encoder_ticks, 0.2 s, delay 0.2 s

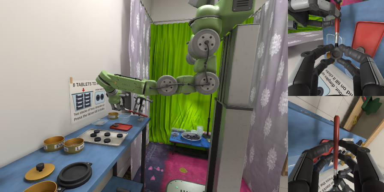R joints -10 -35 82 53 79 -108 -70, 433 59 95, 0 70 -71, -47 63 62, 6, tips 19 -11 146, 18 12 146, -18 10 146, -18 -12 146. L joints 9 -8 80 27 91 -129 -43, 532 105 137, 0 -71 -71, 0 71 -71, 9, tips 19 13 145, 18 -12 145, -18 -11 145, -18 11 145. Torso joints 697. Base. Camera 155 894 338, 27 -95 -15, -96 -27 3
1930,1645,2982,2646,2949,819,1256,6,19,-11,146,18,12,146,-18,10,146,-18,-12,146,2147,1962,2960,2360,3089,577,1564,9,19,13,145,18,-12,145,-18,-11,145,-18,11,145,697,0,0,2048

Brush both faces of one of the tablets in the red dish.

1940,1682,2977,2619,2959,804,1255,0,18,5,138,18,-12,134,-18,-11,134,-18,11,135,2146,1959,2961,2361,3089,578,1565,0,18,6,142,20,-1,140,-16,-4,143,-16,5,143,697,0,0,2048
